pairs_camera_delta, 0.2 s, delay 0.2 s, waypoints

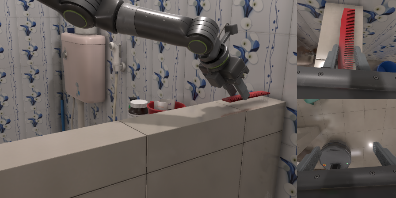R -533 114 107, -2 97 26, -82 13 -56, 110. L 234 -16 881, 55 60 58, 59 22 -78, 32. Camera 1244, 1 -97 -26

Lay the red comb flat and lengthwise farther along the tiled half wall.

R: position x=+0 y=+0 z=+0 rotation rx=+0.0 ry=+0.0 rz=-0.1 | L: position x=-3 y=-1 z=+1 rotation rx=-0.1 ry=+0.6 rz=-0.1 grip=-4
